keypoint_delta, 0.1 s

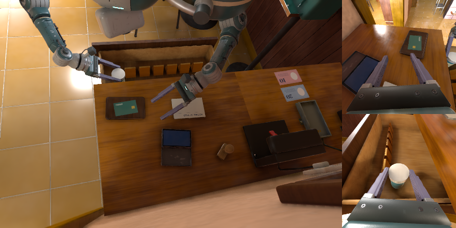R -103 834 507, 83 55 11, 13 0 -99, 58. L 75 715 302, -73 55 -40, -48 0 88, 64. Camera 1667, 15 92 36, 99 -17 0

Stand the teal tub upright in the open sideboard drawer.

R500504500501499493500499505 L500500500
